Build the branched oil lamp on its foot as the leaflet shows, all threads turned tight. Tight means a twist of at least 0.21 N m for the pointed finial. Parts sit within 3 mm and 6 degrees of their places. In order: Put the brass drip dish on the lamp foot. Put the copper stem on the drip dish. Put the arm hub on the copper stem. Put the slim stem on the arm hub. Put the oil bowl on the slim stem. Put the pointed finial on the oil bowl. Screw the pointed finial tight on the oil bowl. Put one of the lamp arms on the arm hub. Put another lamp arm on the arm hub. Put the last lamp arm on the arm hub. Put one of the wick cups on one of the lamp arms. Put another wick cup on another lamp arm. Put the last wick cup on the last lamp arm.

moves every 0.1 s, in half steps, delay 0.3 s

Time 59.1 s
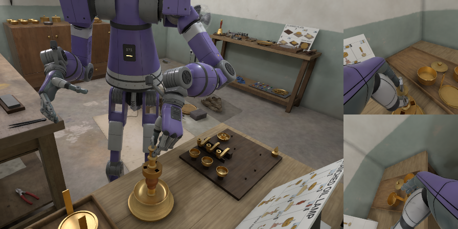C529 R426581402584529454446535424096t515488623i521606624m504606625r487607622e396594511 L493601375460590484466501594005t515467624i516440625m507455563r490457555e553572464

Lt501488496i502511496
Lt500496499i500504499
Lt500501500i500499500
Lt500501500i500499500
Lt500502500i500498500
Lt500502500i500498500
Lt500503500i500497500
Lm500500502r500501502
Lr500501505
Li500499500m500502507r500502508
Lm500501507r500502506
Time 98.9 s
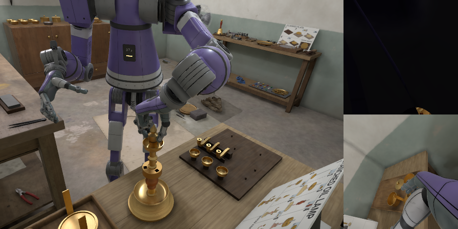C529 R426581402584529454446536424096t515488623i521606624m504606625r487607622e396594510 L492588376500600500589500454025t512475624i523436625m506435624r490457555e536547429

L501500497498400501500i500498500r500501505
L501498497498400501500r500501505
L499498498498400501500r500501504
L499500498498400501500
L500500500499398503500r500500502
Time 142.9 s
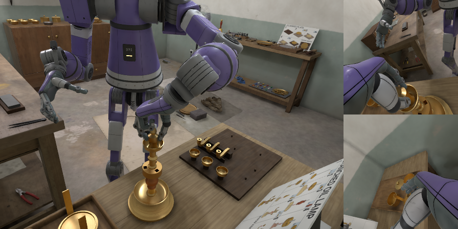C529 R426581402584530454446536424096t515488623i521606624m504606625r487607622e396594511 L492589376500600501594500467018t519472624i524440626m505439625r490459558e543541430

L500500500499508498500t497471489r499499500
L500500500500514500500
L500500500500516500500
L501500502500516500500t495471489i498516494
hold
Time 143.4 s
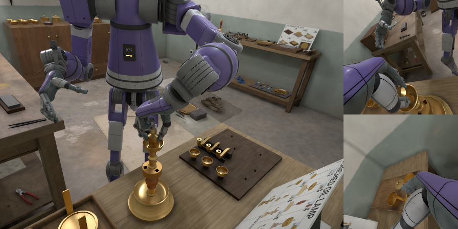C529 R426581402584529454446535424096t515488623i521606624m504606625r487607622e396594511 L492589376500600500593500464017t519471624i523440625m505439625r490458556e543541430

hold
Lt497479493i497512496m500510496
L500500500500502500500t498492498i499504499m500503499
Lt500501500i500499500m501500500
Lt500501500i500499500m500499500
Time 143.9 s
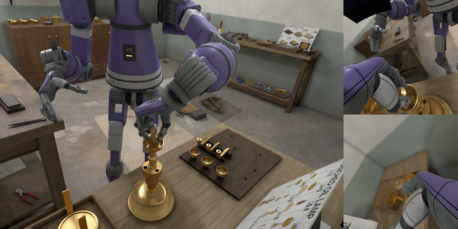C529 R426581402584529454446536424096t515488623i521606624m504606625r487607622e396593511 L492589376500600500590500456016t519471624i525440625m505439625r489457556e540541428

Lt500502500i500498500m500498500
Lt500502500i500498500m500498500
Lt499505500i500493500m500494500r500501501
Lt497507500i499490500m501491500r500501505
Lt497504500
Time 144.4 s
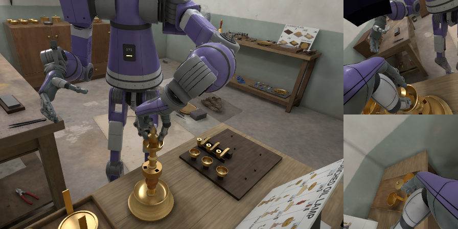C529 R426581402584529454446535424096t515488623i521606624m504606625r487607622e396594511 L492589376500600500589500455021t520473624i525438626m505437625r489457556e540541428

Lt497501500m501496500r501501505
Lm501499500r501501505
hold
Lt499500500r500501503
hold
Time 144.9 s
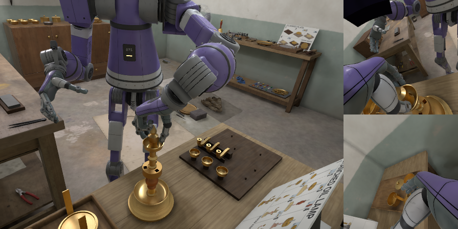C529 R426581402584529454446535424096t515488623i521606624m504606625r487607622e396594511 L492589376500600500589500455037t516479624i524428626m506428625r490459562e540541428

hold
L500486500t500502500i500498500m500498500
L498470497
L495452489
L490438482500498500500t500497500i500504500m500503500e489464483
L490432482497488499500t500495500i500506500m500505500
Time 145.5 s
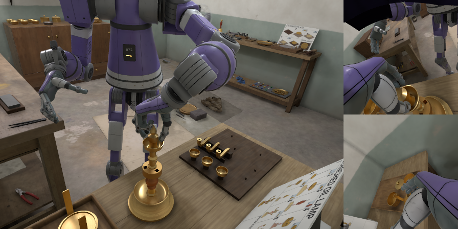C529 R426581402584529454446535424096t515488623i521606624m504606625r487607622e396594511 L492586376500600500589500455038t515480624i524426626m506427625r490460566e540540428

L494436487497478499500t500495500i500506500m500505500
L501444497497470502500t500496500i500505500m500505500
L505454504494466502500t500496500
L513474513496464501500t500496499i500503499m500502499
L521494517496464501500t500488497i499507498m500506498r500499498
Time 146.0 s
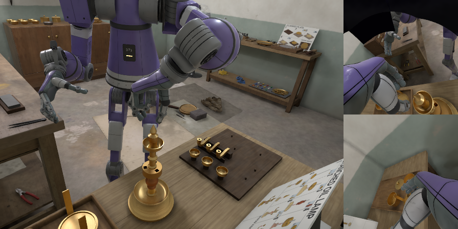C529 R426581402584529454446536424096t515488623i521606624m504606625r487607622e396594511 L490570372500600498594499465030t515476624i524432626m506431625r490460566e540533426

L530510523494464499500t500499500i500501500m500501500r500500501
L535522530495464496500t500495499i500503500m500503500r500500499e563504554
L537528533496464498500t499505502i501496501m500497501r500500501
L537530533496464498500m500498501
L537532530495464496500r500500501
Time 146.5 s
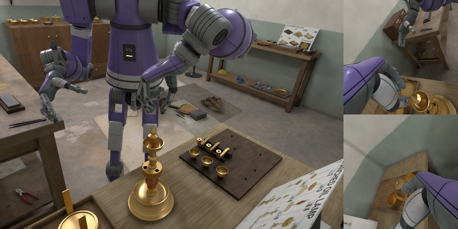C529 R426581402584529454446536424096t515488623i521606624m504606625r487607622e396594511 L496567376503600493600497500017t515468623i523437625m506436624r490460565e554533435

L537528530495466496500t500502500i500499500
L536528531496466498500
L536530531496464498500
L537530530495464496500
L538530532495464496500
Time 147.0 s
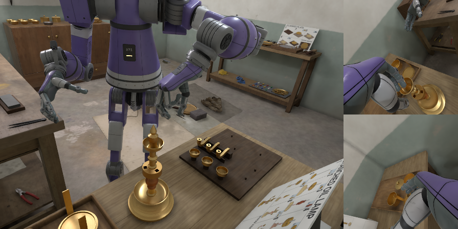C529 R426581402584529455446535424096t515488623i521606624m504606625r487607622e396593511 L506575385509599491594495533023t515472624i524434625m506434626r490460566e569534451

L538530532495464496500
L536530531495464496500
L536530531495464496500
L537528530496464498500
L537528530496464498500
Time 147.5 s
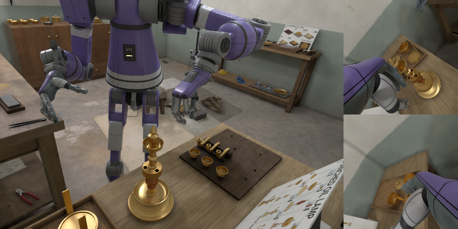C529 R426581402584529454446535424096t515488623i521606624m504606625r487607622e396593511 L517583394516598490577494564024t515472624i524434625m506434626r490460566e578531466

L535530530495464496500
L536530531495464496500
L537528530495464496500
L537530530495464496500
L535532527497464495500
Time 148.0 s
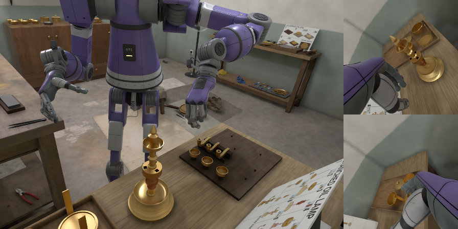C529 R426581402584529454446535424096t515488623i521606624m504606625r487607622e396593511 L527591402522597492550496586024t515472624i524434625m506434626r490460566e582528477

L535534527497464495500
L533534528498464497500
L532534526499464496500
L531536525501464494500
L531540525501464494500
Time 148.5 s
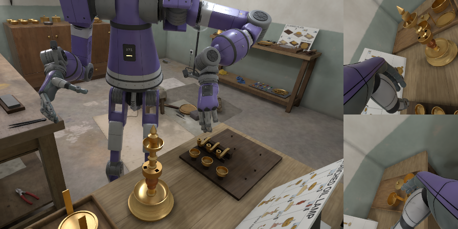C529 R426581402584529454446536424096t515488623i521606624m504606625r487607622e396593511 L537600410527596497518498598024t515472624i524434625m506434626r490460566e583527482

L530540523500464493500
L530542523501464494500
L530542523503464493500
L530542523503464493500e492526484
L529540521501464494500
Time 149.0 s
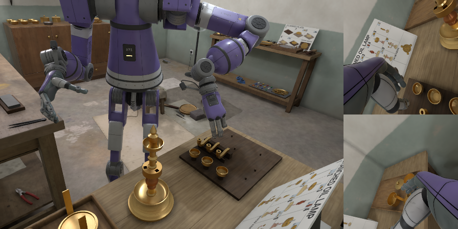C529 R426581402584530454446535424096t515488623i521606624m504606625r487607622e396593511 L546610418531595507483499599024t515472624i524434625m506434626r490460566e582532481

L531540520501464494500
L529542521503464493500
L529540521503466493500
L526534521502470496500
L519524514501478497500
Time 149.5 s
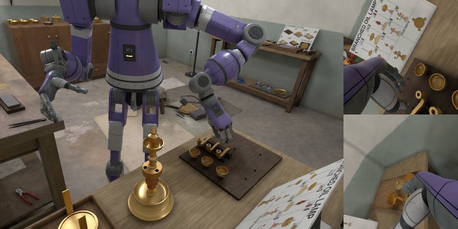C529 R426581402584529454446535424096t515488623i521606624m504606625r487607622e396594510 L554620424532593518454499589024t515472624i524434625m506434626r490460566e580539478

L513516508501486497500
L505508504
L501502502502498499500
L500500500
hold
